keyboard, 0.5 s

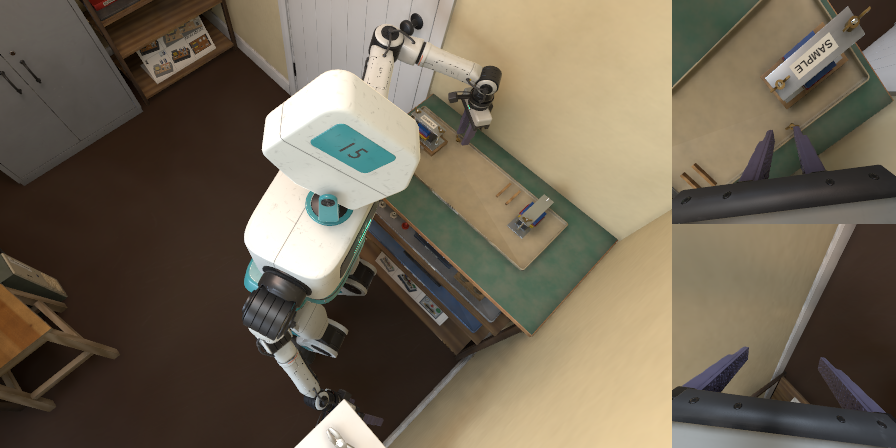R 103 1626 12, 62 77 -15, -65 61 44, 128. L 426 1185 847, 0 100 -1, -19 1 98, 36. Base. Camera 2038, 0 91 41, 100 0 0

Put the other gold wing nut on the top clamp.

L> a6 f3 w14 q2
